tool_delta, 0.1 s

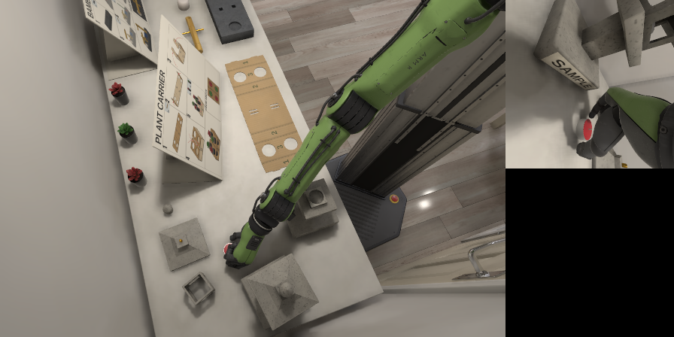R -33 911 117, -58 81 8, -14 0 -99, 34, tips 15 13 125, 15 81 125, 6 43 74, -10 40 67. Base. Camera 931, 3 93 38, 100 -3 0

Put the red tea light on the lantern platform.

R501500503500500500484t500511500i500488500m500500500r500500500 B500500500
